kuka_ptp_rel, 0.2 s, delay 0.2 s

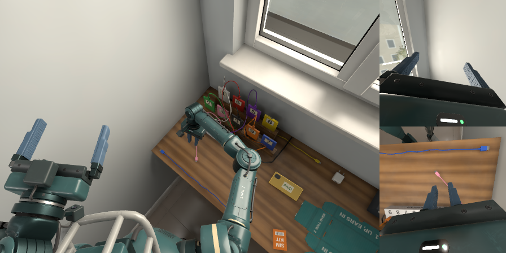R joints 71 28 -75 64 90 -93 72, 522 -164 137, -26 19 -95, 61 79 0, 26. L joints 148 17 -63 98 -110 99 -122, 323 -1 802, 97 -20 -11, 22 95 21, 110. Torso joints 489. Base. Camera 120 -249 1142, 43 8 -90, -13 -98 -15

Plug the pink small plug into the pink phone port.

R: PTP_REL {A1 -1.80, A2 -2.64, A3 -1.45, A4 -3.76, A5 -0.47, A6 -1.61, A7 -10.76}
